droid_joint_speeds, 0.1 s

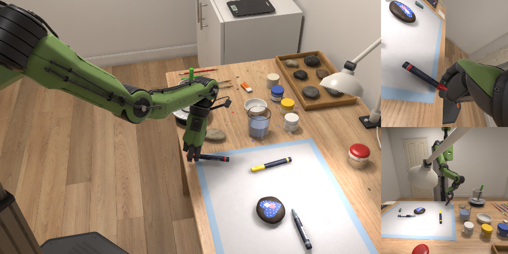R joints 32 13 44 -111 142, 437 -319 43, -4 19 -98, -92 -40 -4, 12, tips 15 34 124, 24 60 125, 6 62 125, -10 41 57. Torso joints 804. Camera -302 -896 980, 59 47 -66, 58 -81 -5

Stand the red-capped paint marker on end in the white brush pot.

[0.40, 0.02, -0.68, -0.07, -0.05, 1.00, 0.000, 0.000, 0.000, 0.000, 0.000, 0.000, 0.000, 0.000, 0.000, 0.000, 0.000, 0.000, 0.000]
